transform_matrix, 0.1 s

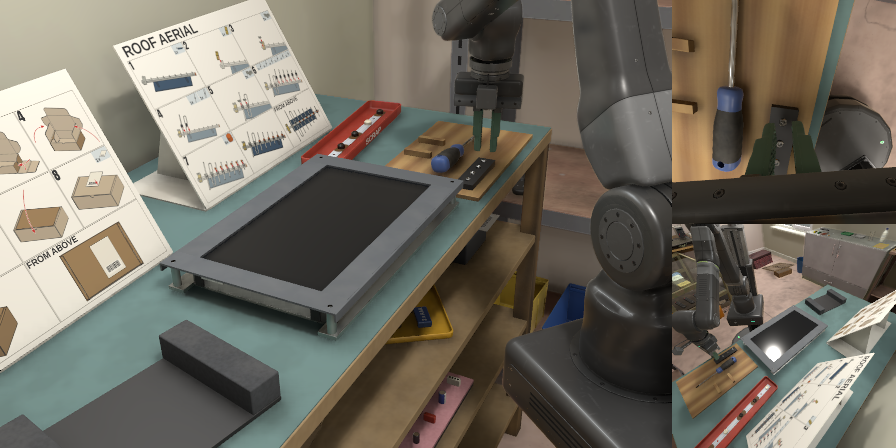R 548 -69 52, 0 0 -100, -60 -80 0, 15. Base. Camera -507 599 549, 83 -30 -47, -36 -93 -4
matrix: 0.800 -0.600 0.001 0.548 -0.600 -0.800 0.000 -0.069 0.001 -0.001 -1.000 0.052; gripper: 0.015
base: 0.000 0.000 0.000

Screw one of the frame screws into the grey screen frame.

matrix: 0.799 -0.602 0.002 0.548 -0.602 -0.799 0.000 -0.069 0.001 -0.001 -1.000 0.048
